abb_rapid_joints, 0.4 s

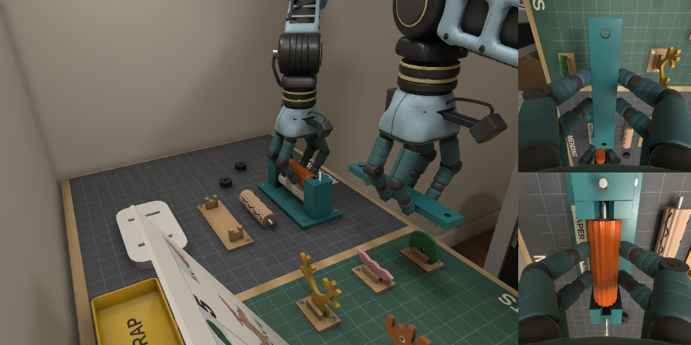R joints 65 41 -101 108 62 -71 54, 378 -132 69, 0 0 -100, 95 32 0, 22, tips 18 -19 129, 19 19 130, -19 19 130, -19 -19 130. L joints 44 48 -73 134 -124 97 98, 300 126 160, 0 0 -100, 95 33 0, 19, tips 19 17 130, 19 -17 130, -19 -18 130, -19 17 130. Torso joints 815. Base. Camera 534 510 411, -11 -88 -46, -99 14 -3
T_ROB_R: MoveAbsJ [64.6,41.3,-100.7,107.9,62.0,-70.9,54.3], vmax, fine, tool0;
T_ROB_R: g_MoveTo 21.8;
T_ROB_R: Set_thumb [18.3,-18.7,129.3];
T_ROB_R: Set_index [18.6,19.3,130.1];
T_ROB_R: Set_middle [-18.6,19.4,130.4];
T_ROB_R: Set_ring [-18.6,-18.6,130.3];
T_ROB_L: MoveAbsJ [44.4,47.6,-73.1,133.7,-124.0,96.6,98.4], vmax, fine, tool0;
T_ROB_L: g_MoveTo 18.8;
T_ROB_L: Set_thumb [18.6,17.5,130.1];
T_ROB_L: Set_index [18.6,-17.5,130.3];
T_ROB_L: Set_middle [-18.6,-17.5,130.4];
T_ROB_L: Set_ring [-18.6,17.4,130.3];
Set_torso [814.6];
Set_base [0.0,0.0,0.0];

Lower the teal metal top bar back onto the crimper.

T_ROB_R: MoveAbsJ [64.3,41.3,-100.8,107.7,61.6,-70.7,54.3], vmax, fine, tool0;
T_ROB_R: g_MoveTo 18.8;
T_ROB_R: Set_thumb [18.2,-19.3,129.3];
T_ROB_R: Set_index [18.6,20.9,130.1];
T_ROB_R: Set_middle [-18.6,21.0,130.4];
T_ROB_R: Set_ring [-18.6,-19.6,130.9];
T_ROB_L: MoveAbsJ [44.4,47.6,-73.0,133.7,-123.9,96.6,98.4], vmax, fine, tool0;
T_ROB_L: g_MoveTo 4.0;
T_ROB_L: Set_thumb [18.6,-9.9,116.7];
T_ROB_L: Set_index [18.6,26.0,97.1];
T_ROB_L: Set_middle [-18.6,26.2,97.1];
T_ROB_L: Set_ring [-18.6,-24.7,99.9];
Set_base [-0.1,-0.2,0.0];
